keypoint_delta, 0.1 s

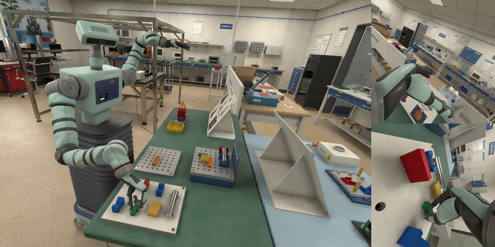R -138 522 435, -8 87 -48, 99 0 -17, 4, tips 12 28 104, 13 53 105, 5 37 62. L -15 15 1154, 70 28 -65, -68 0 -73, 81, tips 13 10 103, 18 -89 104, 3 -89 105. Base. Camera 548, 3 41 91, 100 -7 0

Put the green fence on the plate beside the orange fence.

R500500500504500499495500501t501514497i501491497m500500498 L500500500 B500500500
